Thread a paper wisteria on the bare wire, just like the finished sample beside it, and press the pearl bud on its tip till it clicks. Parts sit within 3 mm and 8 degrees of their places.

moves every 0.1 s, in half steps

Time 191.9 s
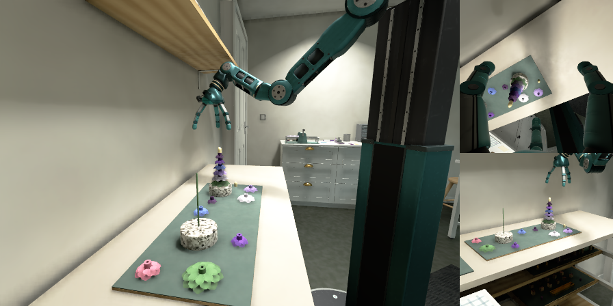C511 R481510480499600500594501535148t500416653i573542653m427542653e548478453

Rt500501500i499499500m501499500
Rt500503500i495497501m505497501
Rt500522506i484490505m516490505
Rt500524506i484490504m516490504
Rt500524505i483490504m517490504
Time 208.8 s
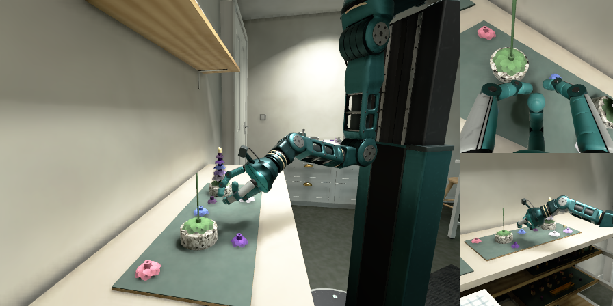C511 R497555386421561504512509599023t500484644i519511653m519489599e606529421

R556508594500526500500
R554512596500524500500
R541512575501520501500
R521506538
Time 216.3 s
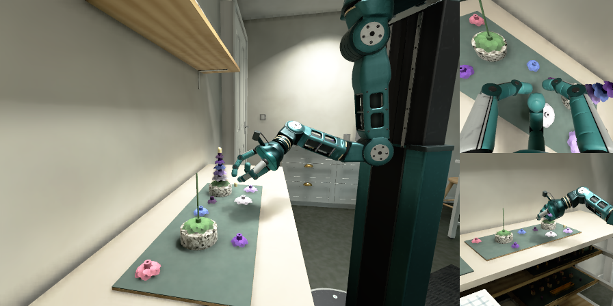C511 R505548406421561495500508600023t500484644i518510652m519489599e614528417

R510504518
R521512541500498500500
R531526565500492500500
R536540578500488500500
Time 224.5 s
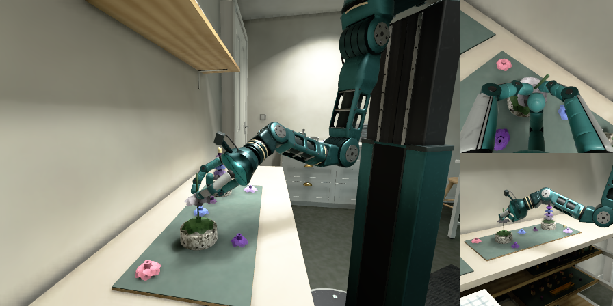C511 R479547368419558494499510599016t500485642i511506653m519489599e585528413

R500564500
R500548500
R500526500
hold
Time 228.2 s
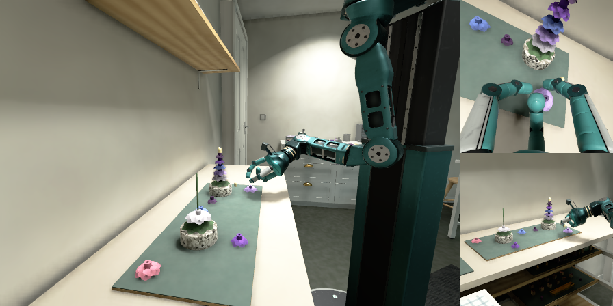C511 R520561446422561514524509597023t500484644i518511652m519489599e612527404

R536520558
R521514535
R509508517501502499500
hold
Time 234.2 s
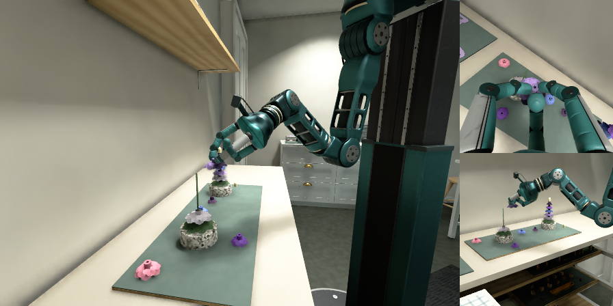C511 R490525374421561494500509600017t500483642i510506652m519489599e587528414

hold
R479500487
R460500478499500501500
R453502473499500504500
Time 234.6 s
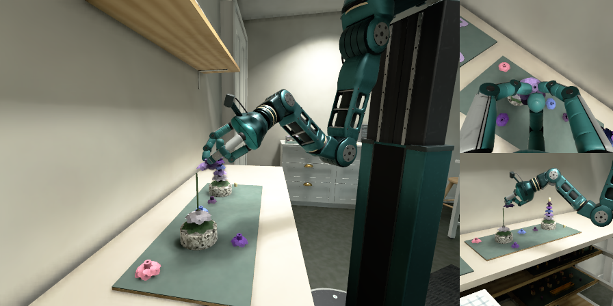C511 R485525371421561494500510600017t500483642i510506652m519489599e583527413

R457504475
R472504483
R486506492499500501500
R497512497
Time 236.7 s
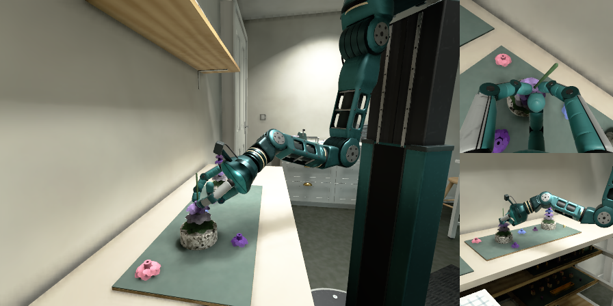C511 R479550368420559494500510599017t500483642i510506652m519489599e586528414

Rt500502502i503502500
Rt500504502
Rt500505501i503502500
Ri503502499
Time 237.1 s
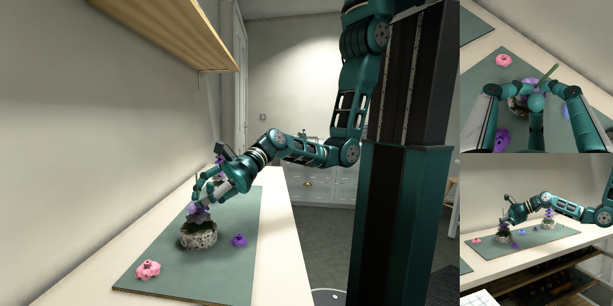C511 R480550368420559494500510599018t500485644i513508652m519489599e586528414

Rt500502498i503502499
Rt500498500i503502500
Rt500495500i504502501
hold
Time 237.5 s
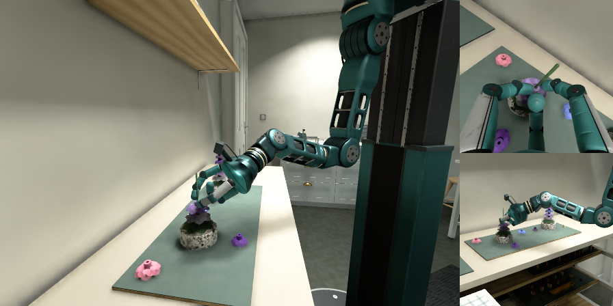C511 R480550368420559494500510599021t500484644i517510651m519489599e586528414

Rt500495500
Rt500500499
Rt500502499
Rt500503500
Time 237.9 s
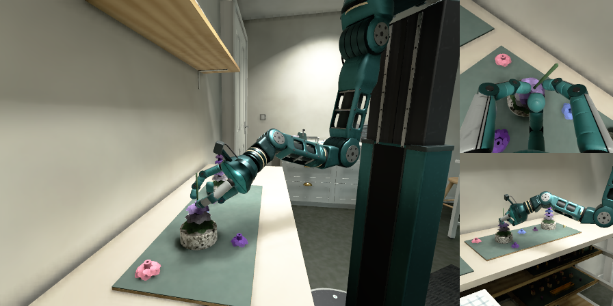C511 R479550368420559494500510599024t500482643i518511652m519489599e586528414

hold
hold
Rt500502500
Rt500503499
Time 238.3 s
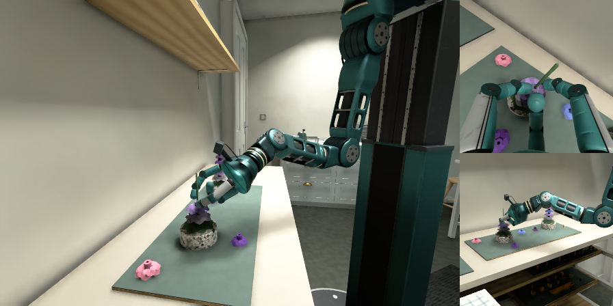C511 R479550368420559494500510599023t500483644i518511652m519489599e586528414

R503496497t500503498
R506494497t500501499
R516490504t500500499
R526490517t500498501
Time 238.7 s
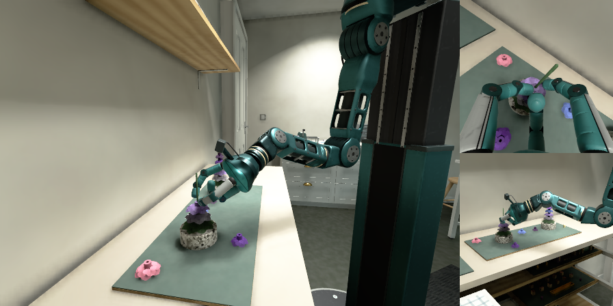C511 R481549368420559494500510599022t500485642i518511652m519489599e587528414

R531492539500502500500
R529500562501506499500
R517514579501512499500t500499501
R506528588501516499500
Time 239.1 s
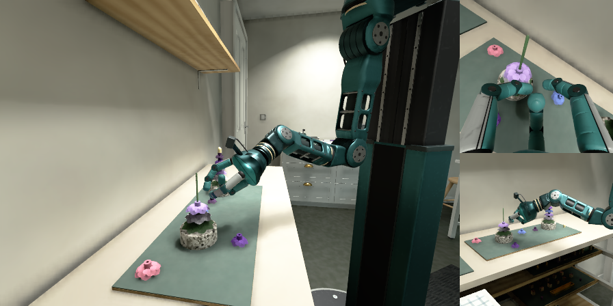C511 R486549380420560497504510599023t500484643i518511652m519489599e595529418

R493538589501516499500
R485544586500514497500
R481546579500512497500
R479546569501510499500
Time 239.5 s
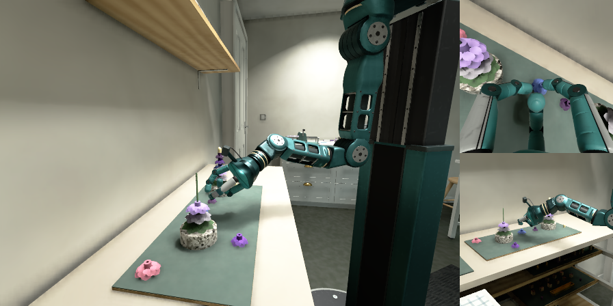C511 R484558398421561505514510599023t500483644i518511652m519489599e597529419

R482536550503506500500
R486526528
R493514513
hold
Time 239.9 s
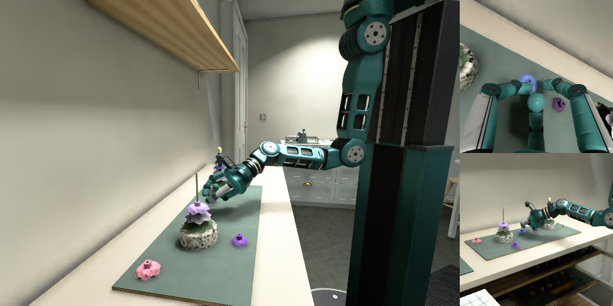C511 R481564405421561508516509598023t500483644i518511652m519489599e595529419

hold
hold
hold
R490510490
R480520483
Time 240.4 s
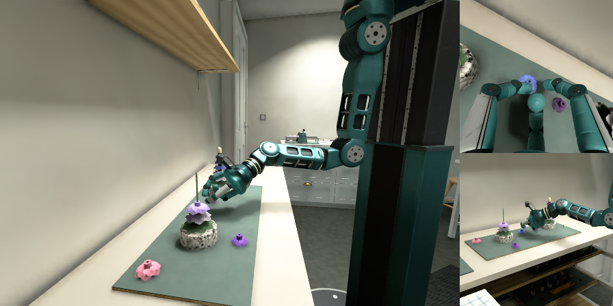C511 R480565405421561508517508598023t500483644i518511652m519489599e595529419

R479524485
R486522492
R492516497
R497510500
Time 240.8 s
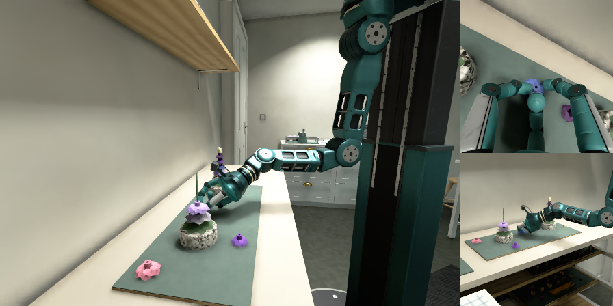C511 R477569403421561508517508598023t500483644i518511652m519489599e591529419

R500506503
hold
R499502501
hold
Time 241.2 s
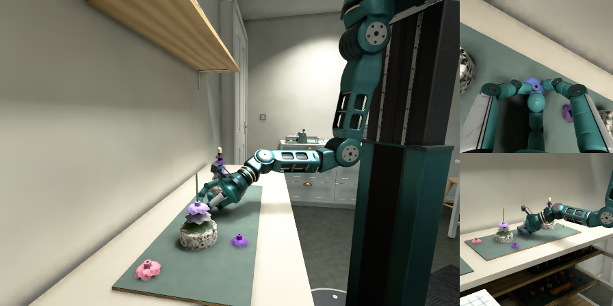C511 R477570403421561508516508598023t500483644i518511652m519489599e591529419

hold
hold
Ri497498500
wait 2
Ri497498500
Ri497498500
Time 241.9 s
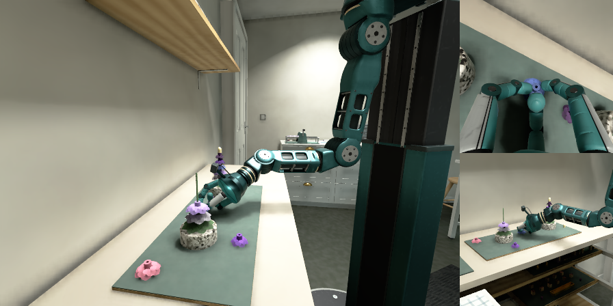C511 R477570403421561508517508598021t500483644i516509652m519489599e591529419

Ri497498500
Ri497498500
Ri497498500
Ri497498500
Ri497498500
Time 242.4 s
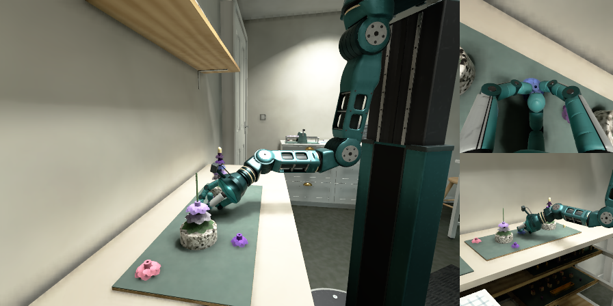C511 R477570403421561508517508598018t500483644i512507653m519489599e591529419

Rt500502499i497498500
Ri496498499
hold
Rt500501499i495497498
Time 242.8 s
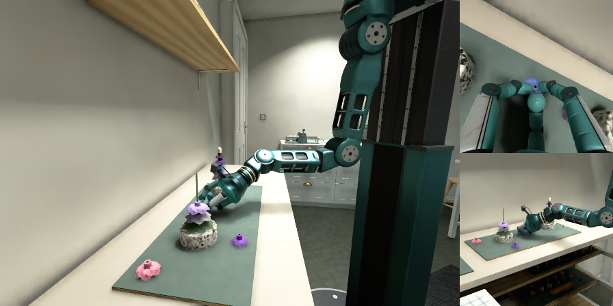C511 R477570403421561508517508598017t500484644i511506653m519489599e591529419

R500498500t500500499i496498498
R500496500i497498498
R501490499
R503474494
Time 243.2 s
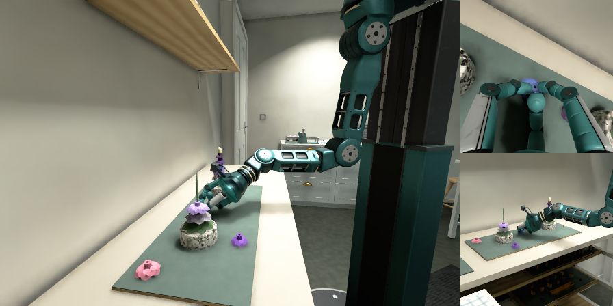C511 R477569403421561508517508598017t500483643i510506653m519489599e591529419

R507456484
R515436470500496500500
R524422456500492500500
R527414448500490500500
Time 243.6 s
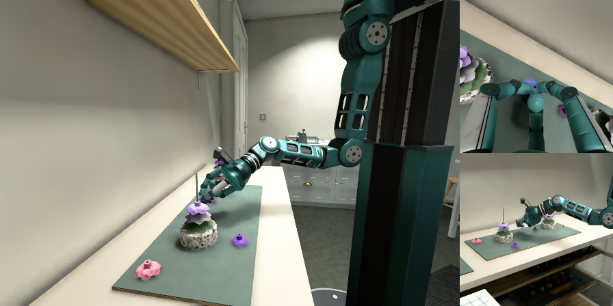C511 R480557397421561506514508599017t500483643i510506653m519489599e593529418

R527414442500486500500
R527414439499484499500
R525414438499486499500
R524418439500488500500
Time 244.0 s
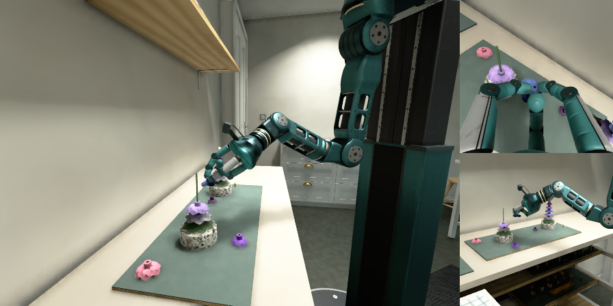C511 R486538385421561498504509600017t500483643i510506653m519489599e592529417

R521426442500490500500
R514444452
R505462466
R501480482
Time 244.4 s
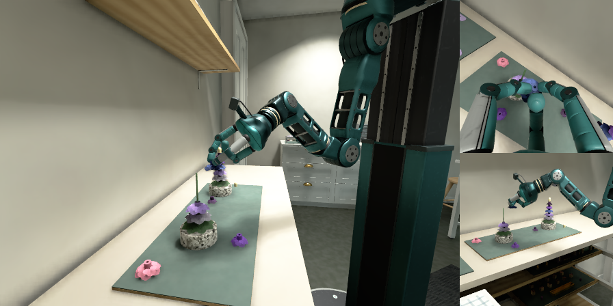C511 R489526374421561495500509600017t500483643i510506653m519489599e586528414

hold
hold
hold
hold
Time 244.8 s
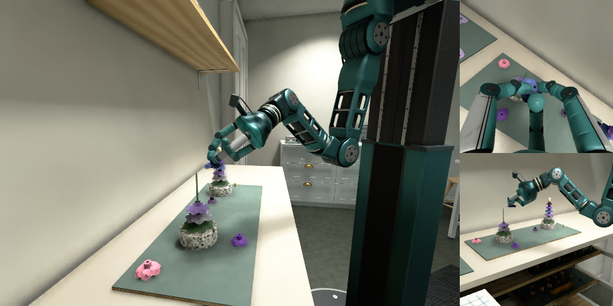C511 R489525374421561495500509600017t500483643i510506653m519489599e586528414

R482500490501500501500
R463500480503500506500
R456502476503500506500
R462506479504500504500
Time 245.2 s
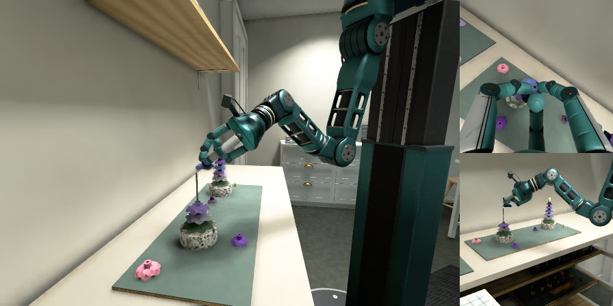C511 R483525371420560496500507600017t500483643i510506653m519489599e581527412

R477506486
R489506494
R496510499
R500514500
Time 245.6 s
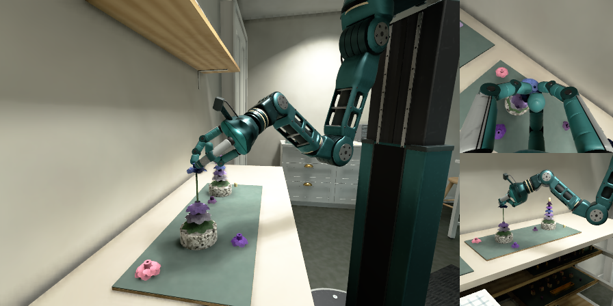C511 R479527369419559496500506600017t500483643i510506653m519489599e579526411

hold
R500504500
hold
hold
